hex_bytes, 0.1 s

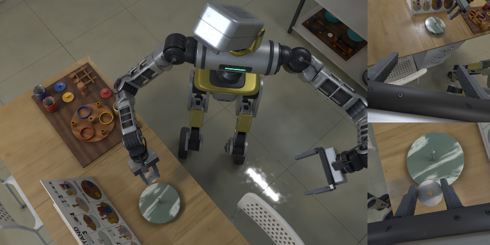R -105 1386 421, 30 87 -40, -81 1 -58, 44. L 414 1131 356, -76 65 -9, -14 -3 99, 110. Base. Camera 1511, 2 90 43, 100 -2 0

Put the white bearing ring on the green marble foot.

8F081587B7A580487DA15800800800800800800000800800800
